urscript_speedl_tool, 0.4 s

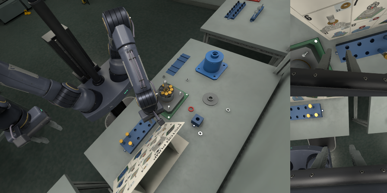R -441 446 151, 0 100 0, -66 0 -75, 50. L -90 702 282, 0 100 0, -89 0 -45, 33. Base. Camera 1649, -17 84 51, 98 19 0

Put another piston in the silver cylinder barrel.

speedl(in_tool([0.000, 0.001, 0.000, 0.00, 0.00, 0.00]), a=5) # right
rq_move(139) # right
speedl(in_tool([-0.022, 0.234, 0.043, -0.01, 0.00, 0.43]), a=5) # left
rq_move(178) # left
set_base([0.000, 0.000, 0.000])
